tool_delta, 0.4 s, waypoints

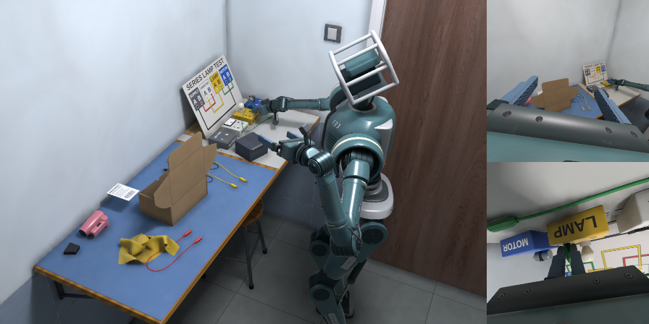R 58 1403 2455, -65 48 58, -67 0 -75, 11. L 101 910 1421, -59 7 80, 79 25 56, 110. Base. Camera 1460, 0 58 82, 100 0 0

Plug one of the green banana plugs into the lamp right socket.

R495501497500499500515 L500500498500500500500 B500500500
